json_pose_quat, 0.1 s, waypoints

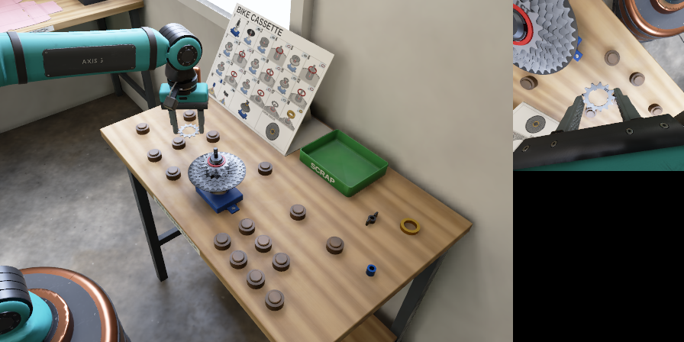R 617 -132 121, 0 1 -100, -70 71 1, 55. Base. Camera 97 -847 789, 54 49 -69, 68 -73 0
{"arm": {"position": [0.617, -0.132, 0.121], "rotation": [0.001, -0.378, 0.926, 0.004], "gripper": 0.055}, "base": [0.000, 0.000, 0.000]}

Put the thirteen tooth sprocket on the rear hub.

{"arm": {"position": [0.592, -0.223, 0.171], "rotation": [0.001, -0.377, 0.926, 0.001], "gripper": 0.045}}
